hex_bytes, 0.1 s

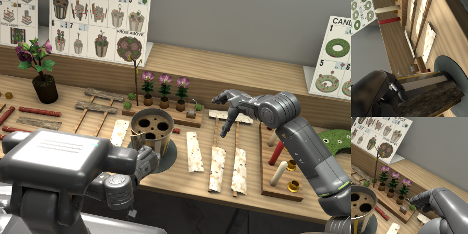R 168 619 591, -37 92 11, -11 -16 98, 96, tips 15 -12 123, 21 106 124, 4 106 125, -13 107 122, -28 104 102. L -69 794 563, -33 50 80, -92 0 -38, 20, tips 17 -22 107, 17 -71 108, 6 -45 65, -10 -43 57, -22 -41 52. Base. Camera 1796, 4 73 68, 100 -6 0

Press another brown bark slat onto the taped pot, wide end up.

80080080080080080000080080080080080080080080080080080080080080080084272B83282C6EB80DF308007F380080080D8008008008007F48017F4800800800800800800
